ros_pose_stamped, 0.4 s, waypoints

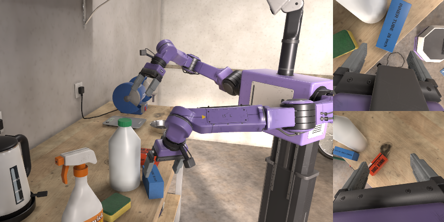R 530 -347 288, 61 6 -79, 11 -99 1, 94. L 651 8 105, 0 -42 -91, -99 14 -7, 94. Camera 1122 706 547, -55 -79 -28, -83 56 4
right_pose: {position: {x: 0.5301, y: -0.3467, z: 0.2883}, orientation: {x: -0.944, y: -0.054, z: -0.325, w: 0.011}}
right_gripper: {position: 0.0935}
left_pose: {position: {x: 0.6508, y: 0.0081, z: 0.1054}, orientation: {x: 0.634, y: -0.743, z: 0.164, w: 0.137}}
left_gripper: {position: 0.0940}

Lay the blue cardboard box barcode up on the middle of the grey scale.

right_pose: {position: {x: 0.5301, y: -0.3468, z: 0.2883}, orientation: {x: -0.944, y: -0.054, z: -0.325, w: 0.011}}
left_pose: {position: {x: 0.6441, y: -0.0261, z: 0.0330}, orientation: {x: 0.636, y: -0.743, z: 0.153, w: 0.140}}
